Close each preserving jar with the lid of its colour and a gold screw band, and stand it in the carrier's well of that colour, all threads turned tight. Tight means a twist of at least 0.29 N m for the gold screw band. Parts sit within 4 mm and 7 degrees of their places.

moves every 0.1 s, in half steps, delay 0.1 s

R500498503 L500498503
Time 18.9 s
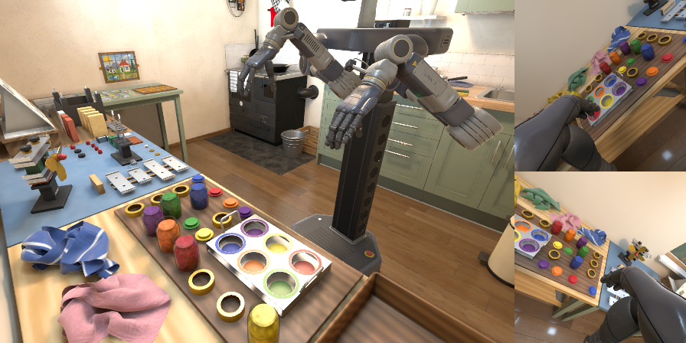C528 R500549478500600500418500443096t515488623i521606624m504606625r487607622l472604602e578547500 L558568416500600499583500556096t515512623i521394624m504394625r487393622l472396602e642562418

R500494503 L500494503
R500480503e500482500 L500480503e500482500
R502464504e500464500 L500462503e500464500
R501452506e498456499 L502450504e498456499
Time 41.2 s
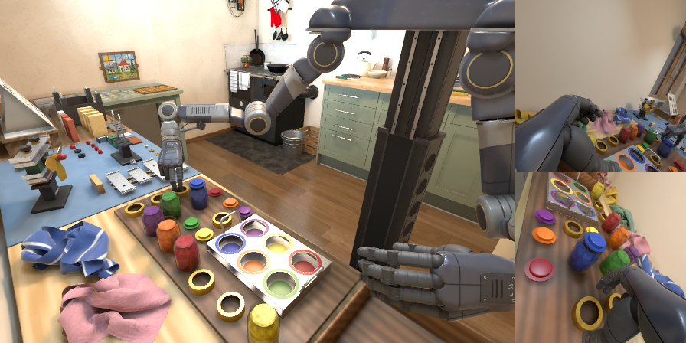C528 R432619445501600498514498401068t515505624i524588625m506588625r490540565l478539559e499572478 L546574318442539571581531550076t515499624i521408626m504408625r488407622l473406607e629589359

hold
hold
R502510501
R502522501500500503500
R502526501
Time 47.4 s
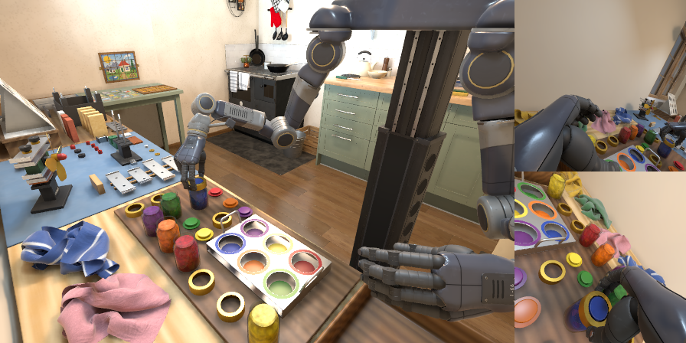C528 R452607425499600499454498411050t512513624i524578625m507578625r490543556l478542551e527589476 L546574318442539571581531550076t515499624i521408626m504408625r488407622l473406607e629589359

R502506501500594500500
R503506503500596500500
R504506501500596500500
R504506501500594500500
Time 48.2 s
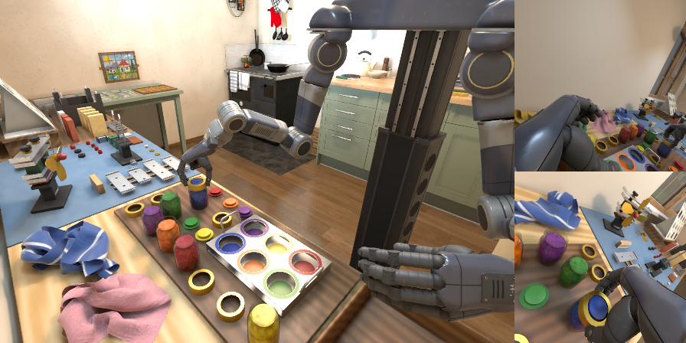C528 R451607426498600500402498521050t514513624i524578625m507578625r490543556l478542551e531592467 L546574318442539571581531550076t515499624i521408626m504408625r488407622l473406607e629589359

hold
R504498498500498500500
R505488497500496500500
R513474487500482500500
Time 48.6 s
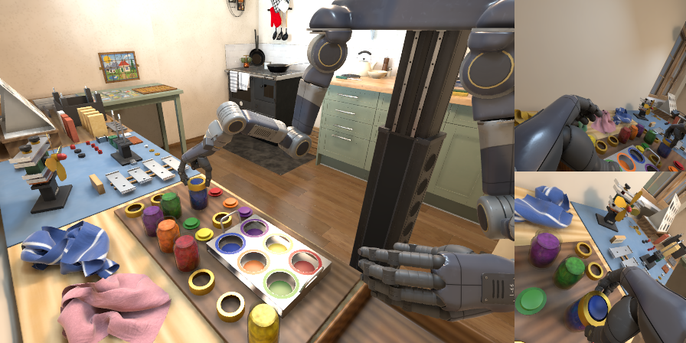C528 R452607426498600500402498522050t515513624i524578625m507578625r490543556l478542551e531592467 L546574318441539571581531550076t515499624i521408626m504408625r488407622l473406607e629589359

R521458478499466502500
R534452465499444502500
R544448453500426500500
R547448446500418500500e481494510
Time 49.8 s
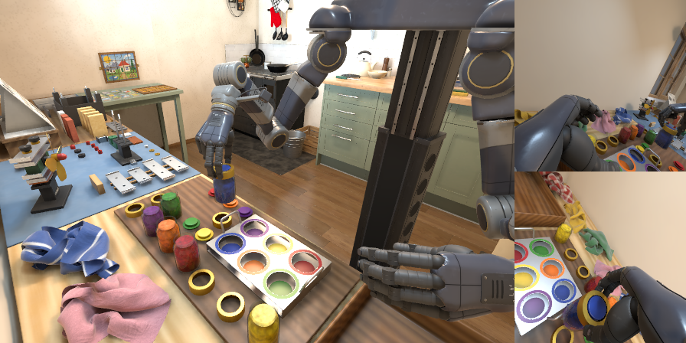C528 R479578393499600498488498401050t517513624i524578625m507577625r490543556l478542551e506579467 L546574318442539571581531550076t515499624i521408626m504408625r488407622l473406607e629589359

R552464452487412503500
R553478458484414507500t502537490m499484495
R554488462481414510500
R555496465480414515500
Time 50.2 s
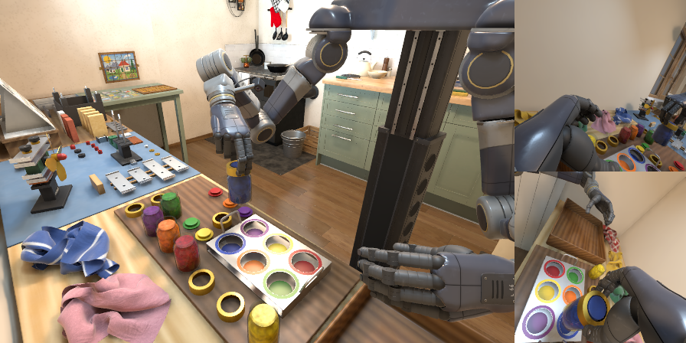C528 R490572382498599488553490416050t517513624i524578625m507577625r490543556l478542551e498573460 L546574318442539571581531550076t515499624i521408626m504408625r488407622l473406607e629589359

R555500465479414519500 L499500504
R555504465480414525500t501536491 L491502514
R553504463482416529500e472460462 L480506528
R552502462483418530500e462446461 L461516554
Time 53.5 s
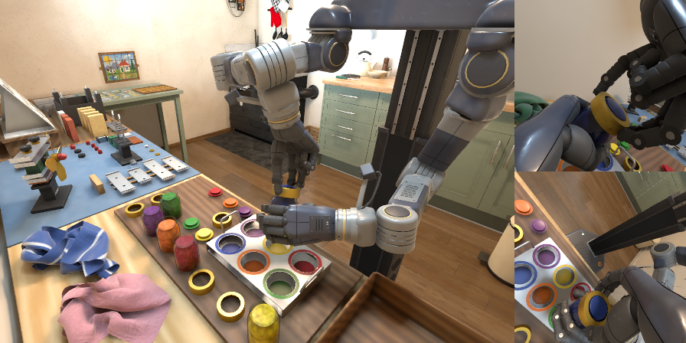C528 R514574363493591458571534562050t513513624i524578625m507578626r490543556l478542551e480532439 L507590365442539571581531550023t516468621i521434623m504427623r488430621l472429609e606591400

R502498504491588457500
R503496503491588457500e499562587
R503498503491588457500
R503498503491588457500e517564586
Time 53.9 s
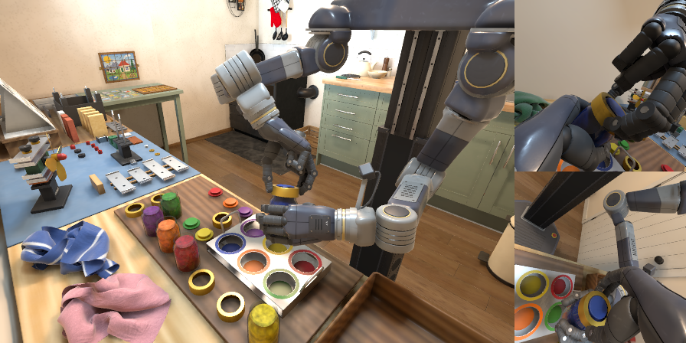C528 R513574364493590457599511507050t513513624i524578625m507578626r490543556l478542551e479541453 L507590365442539571581530550023t516468621i521434623m504427623r488432621l472429609e606591400

R502498501491590457500
R503498500491590457500e533558579
R504498501491588457500t505536491i498482497
R504500501490584458500
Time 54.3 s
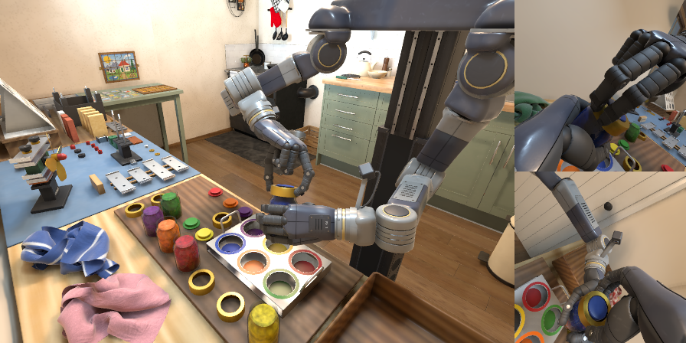C528 R513575364492590457579479443050t513513624i524578625m507578625r490543556l478542551e484555471 L507590365442539571581531550023t515468621i521434623m504427623r488432621l472429609e606591400

R504500501492582460500 L503498500
R506498499492580460500
R506498499492582460500
R506498499493584461500
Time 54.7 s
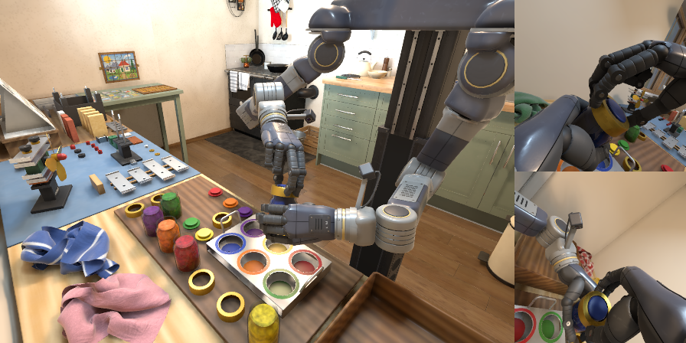C528 R513575364492589455521458412050t513513624i525578626m507578625r490543556l478542551e498571479 L507590365442539571581531550023t514468621i521434623m504427623r488432621l472429609e606591400

R503498500493584461500t506536491m499483495
R504500501493584458500
R503502503493586458500
R503502503495580462500e500500425
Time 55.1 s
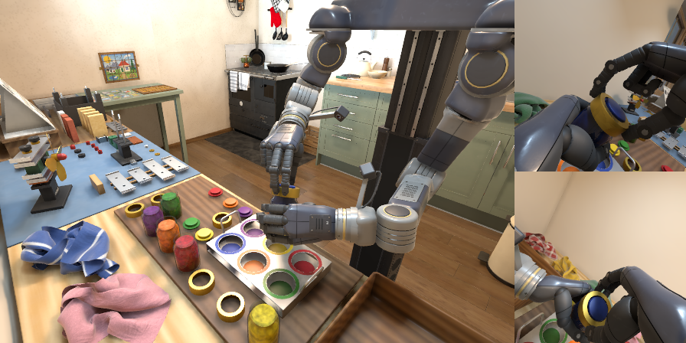C528 R513574363491589455445458428050t514513624i524578626m506577625r490543556l478542551e525590464 L508590365442539571581531550023t515468621i521434623m504427623r488432621l472429609e606591400

R504500501496566471500
R504498501496546479500
R504498501499522489500
hold
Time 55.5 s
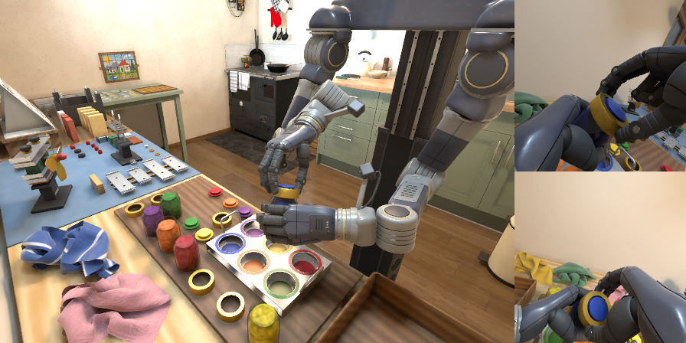C528 R513575363490589455413470461050t514513624i524578626m506577625r490543556l478542551e522588454 L507590364442539571581531550023t515468621i521434623m504427623r488432621l472429609e606591400

Lt503480493r500501499l501499500
hold
R504500501501500498500t503521497i498489499m500490498
R504500501503502497500t500502500i500499500m500499500 Lt503480494r500503499l500501500
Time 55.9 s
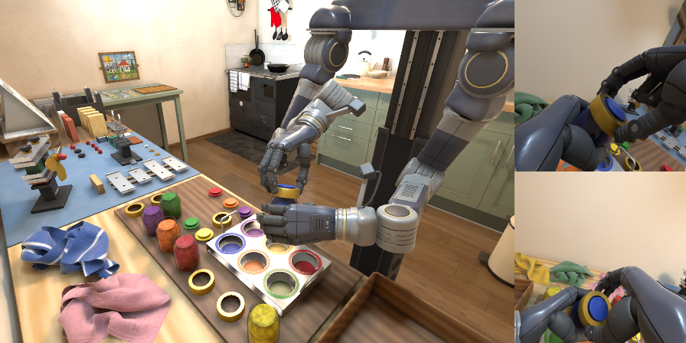C528 R513575363490589456413471461050t514513624i524578626m506578625r490543556l478542551e522588453 L508590365442539571581531550023t515468621i521434623m504427623r488433620l473428609e606591400

R503500503503504497500t500499500i500501500m500501500
Rt500498500i500503500m500502500
R503500503503500500500t501497500i500503500m500503500
Rt501493500i500506500m500506500r500499502l500499501
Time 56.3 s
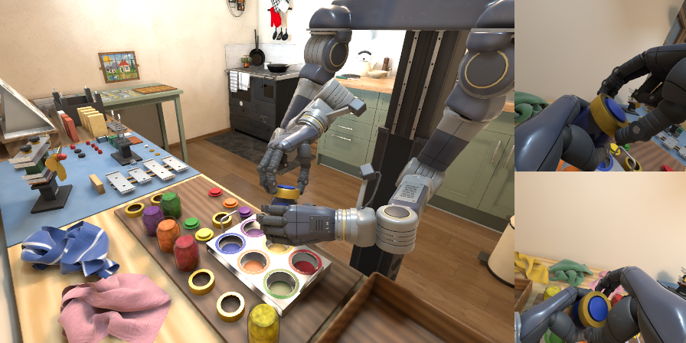C528 R513575364490590457412472462056t514510624i524581626m506581626r490543556l478542551e521587452 L507590365441539571581531550023t515469621i521434623m504427623r488433620l472429609e606591400

R502500501502492504500i500507500m500509500r500497503l500498504
R502498501502480510500t501497500i499504500m501506500r500496505l501497504 Li499513498l500499500
R502498501504462517500t501500500m501502500r500499506l501499505e506508543
R502500501506438528500t500502500r500500505
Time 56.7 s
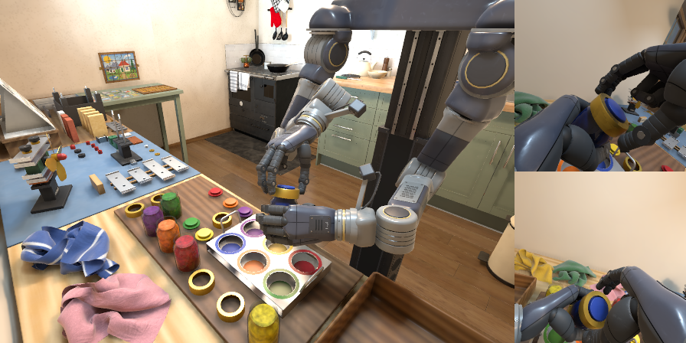C528 R513575363490590458421467448068t515505624i524587626m506588626r490540561l478539555e522588457 L507590365441539571581531550024t515469621i521433624m504427623r488433620l472429609e606591400

R502500501506422536500r500500503l501500502e509506574
R504498501507416539500t500501500r500500502l500500502
R503498500507414539500r500500502e427460561
R502500501507414539500r500500502l500500502
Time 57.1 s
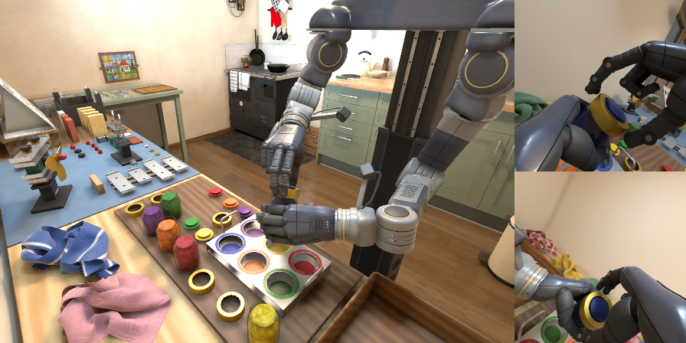C528 R514575363491590457478456413066t515506624i523587626m507587626r490540564l478539558e516585471 L507590365441539571581531550024t515469621i520433624m504427623r487434620l472428609e606590400

R500500503508414538500
R502500501508414538500
R502498501508416538500e403396498
R503498500508414538500
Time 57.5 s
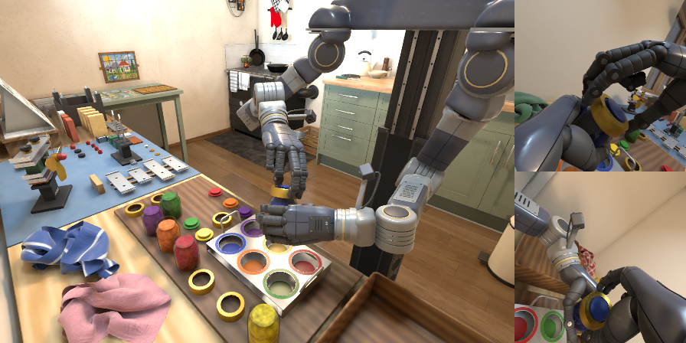C528 R513575363492590457539463415066t515506624i523587626m507587626r490540566l478539559e496569477 L507590365441539571581531550024t515469621i520433624m504427623r487434620l472428609e606590400

R504496498508408540500
R504496498509404543500
R504498498507400545500
R506498499507398545500
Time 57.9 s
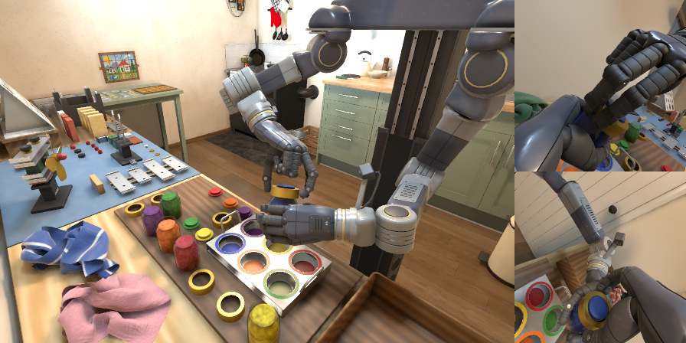C528 R514575363493591458592490462066t515506624i523587626m507587626r490540566l478539559e482552467 L507590365441539571581531550024t515469621i520433624m504427623r487434620l472428609e606590400

R504498501509400546500e484428399
R504498501509402546500
R504498501509408543500e505434411
R504498501506422536500i500502500 Lt503480495l501501500
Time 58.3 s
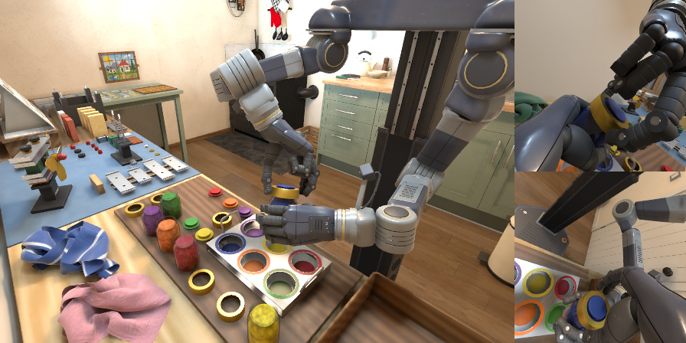C528 R514575363494591459586526544066t515506624i523587626m507587626r490540566l478539559e480534441 L507590365441539571581531550024t515469621i520433624m504427623r487434620l472428609e606591400

R502498501505446525500t500506500i500499500m500497499
R500500503503468515500t500502500m500498500
R500500503501486508500t500506500m500497500
Rt500499500m499500500
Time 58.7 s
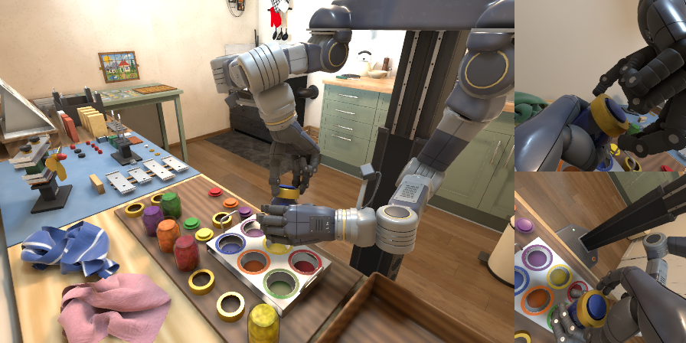C528 R514575363493591459566535566061t515510625i523586626m507585625r490540566l478539559e481529435 L507590365441539571581531550025t515470622i520433624m504427623r487434620l472429609e606591400

hold
Rm500501500
hold
hold
R503498503
Lt504479494l499500500
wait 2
R499498502t500502500i500497500m500497500 Ll501499500
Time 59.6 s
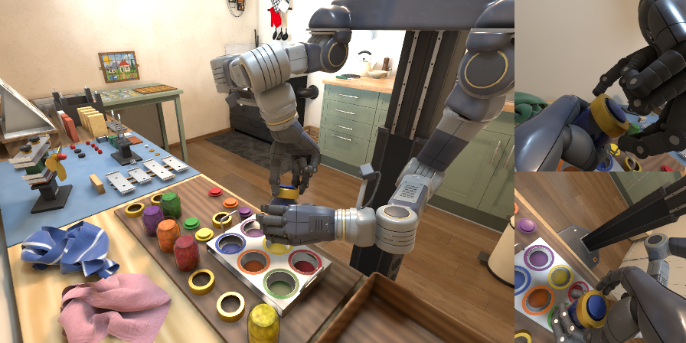C528 R514575363493591459566535567062t515509625i523586626m506585625r490540566l478539559e481529435 L507590365441539571581531550025t515470622i520433624m504427623r487434620l471429609e606591400

R497498503t500507500i500493500m500493500
R497500503t500511500i500490500m500488500
Rt500511500i500490500m500488500
Rt501504499i500498499m500498499 Ll500501500
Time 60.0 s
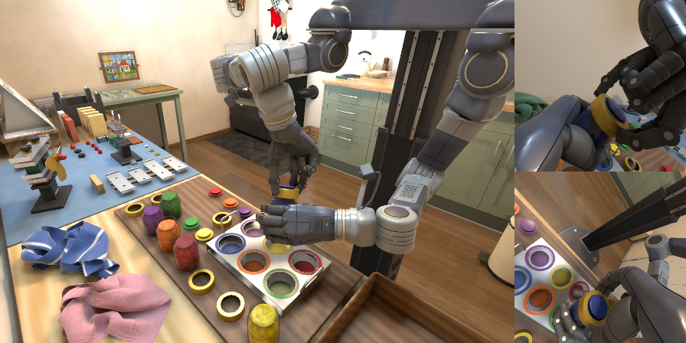C528 R513575364493591459566535567052t514512625i524579626m506578626r490540566l478539559e481529435 L507590365441539571581531550025t515470622i520433624m504427623r487434620l472428609e606591400

Rt502518497i499493498m500493497r500501498l501500499
Rt503531493i499487497m499487495r500500497l501500497
R502498501500504497500t503535491i499483497m499484495
R502498501498520490500t503535491i499481497m500482495r500500497e495506516
R502498501497540482500r500500497l501500498
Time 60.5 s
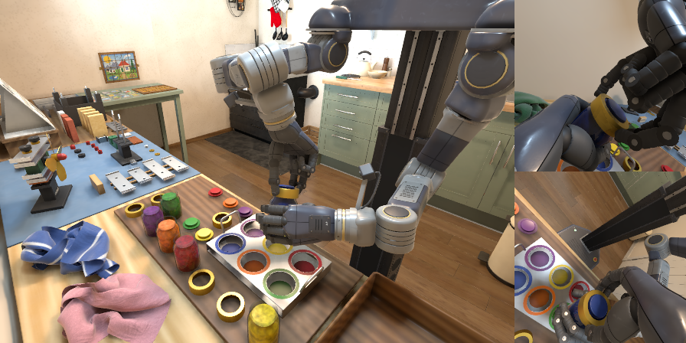C528 R513575363493591459567534566050t514514624i524580625m506579625r490540563l479539557e481529435 L507590365442539571581531550025t515470622i520433624m504427623r487434620l472429609e606591400

R502500504494560472500l501501498
R500500503492576465500t505535491r500500497l500501498e490550572
R500498503490580461500
R502498501490582461500r500501497l500500498
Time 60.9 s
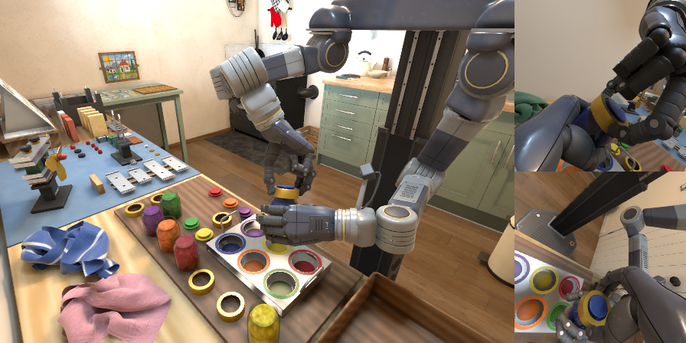C528 R513575363493591459593520529050t513514624i525579625m507579625r490540560l479540554e479537446 L507590365442539571581531550025t515470622i520433624m504427623r487434620l472429609e606591400

R502500501492582462500e512560583
R502500501492582462500r500501498l500501498
R502500501490582461500e526556578
R502500501490582461500
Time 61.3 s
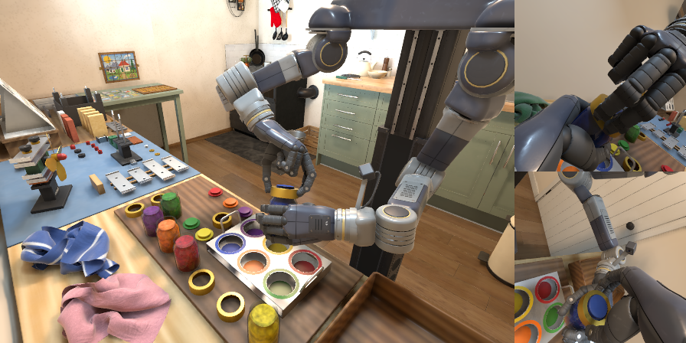C528 R513575363493590457591488460050t514514624i525579625m507578625r490541557l479541552e483553468 L507590365442539571581531550025t515470622i520433624m504427623r487434620l472429609e606590400

R502500501493582461500t506536490i497482497r499501499l500501499
R503500503492578462500
R504500501494558472500
R504498501497536482500r500502499
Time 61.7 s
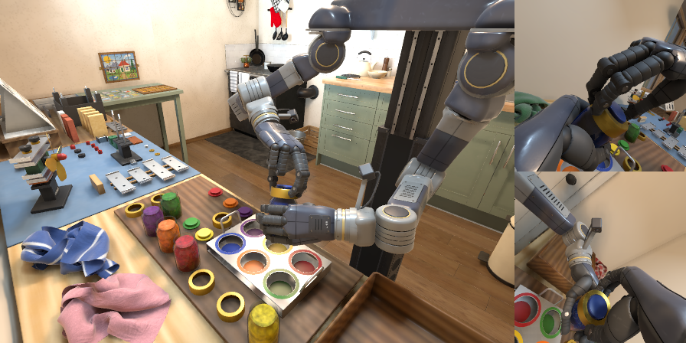C528 R513575364492589456552466422050t515514624i524579625m507578625r490542556l478542551e490562478 L507590365442539571581531550025t515470622i520433624m504427623r487434620l472429609e606591400

R503500500499528486500
R503500500497528487500
R504500501497526487500e530530498
R504500501497528487500
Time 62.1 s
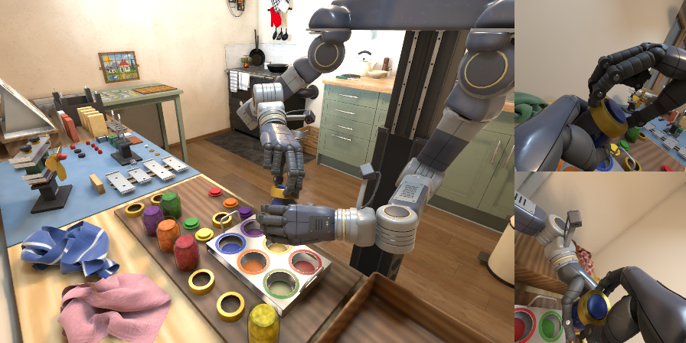C528 R513575363492589456523458412050t515514624i524579625m507578625r490543556l478542551e498571479 L507590365441539571581531550025t515470622i520433624m504427623r488434620l472429609e606591400

R504500501496548479500
R504500501494570467500
R504498498492580462500
R504500501493580461500e591552440
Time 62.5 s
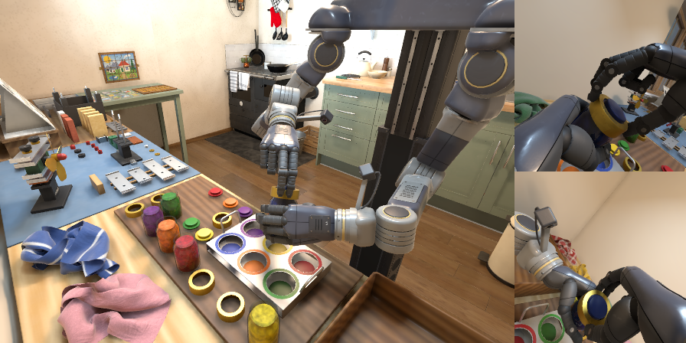C528 R513575364491589456478455414050t516514624i524579625m507578625r490543556l478542551e518587472 L507590365441539571581531550025t515470622i520433624m504427623r488434620l472429609e606591400

R503500503494572467500
R502500501496560473500
R502500501497542482500
R502500501497526487500
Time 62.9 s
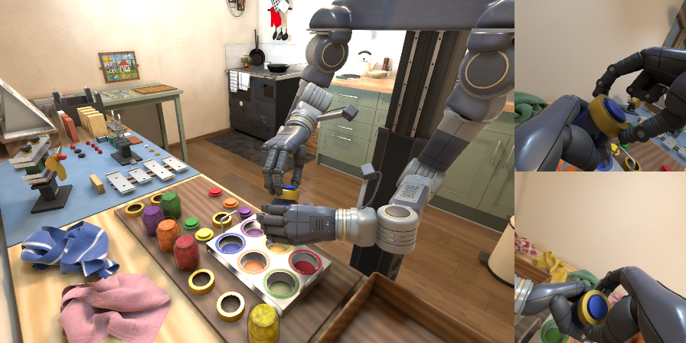C528 R513575364490589456430463439050t515514624i524579625m507578625r490543556l478542551e525590461 L507590365442539571581531550025t516470622i520433624m504427623r488434620l472429609e606591400

R502498501498518490500
R502498501499518492500
R502498501499518492500
R502500501499518492500
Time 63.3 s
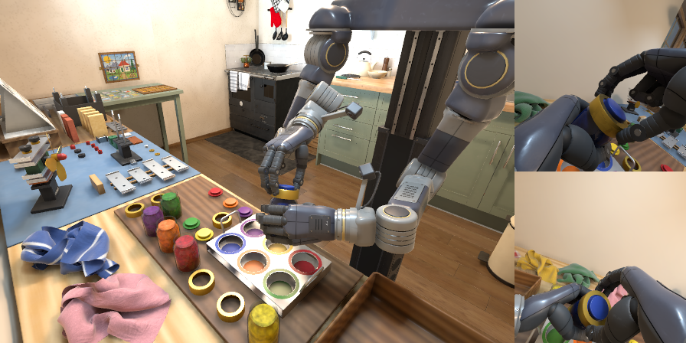C528 R513575364490589456419467451050t512514624i524578625m507578625r490543556l478542551e523589457 L507590365442539571582530549025t516470622i520433624m504427623r488434620l472429609e606591399

R502500501499512494500
Rt510536491i498483497
hold
Rt512536491m498483496
Lt502480495i500514497l501499500
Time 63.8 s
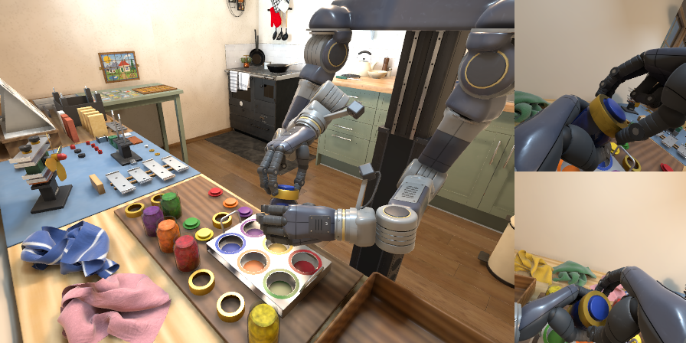C528 R513575364490589456416469456049t511514624i525578625m507578625r490543556l478542551e523589456 L507590365442540572582530549025t516470622i520433624m504427623r488434620l472429609e606591399

R502498501499510494500
R502498501499518492500t512536490i497483497
R502498501499516494500 Li500514497r500501499l500501500
hold
